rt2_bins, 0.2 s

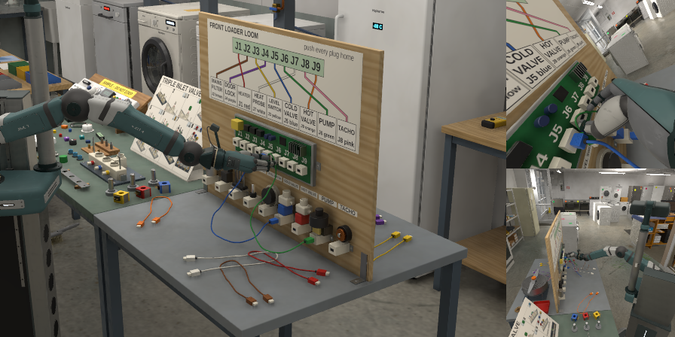R 56 872 255, -58 80 -16, 82 57 -11, 12, tips 16 29 123, 15 69 125, 6 44 74. Base. Camera 2244 830 995, -94 0 -33, 0 100 -1

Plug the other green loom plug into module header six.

0 128 128 128 128 128 128 172 128 126 128 128 128 128 128 128 128 128 128 128
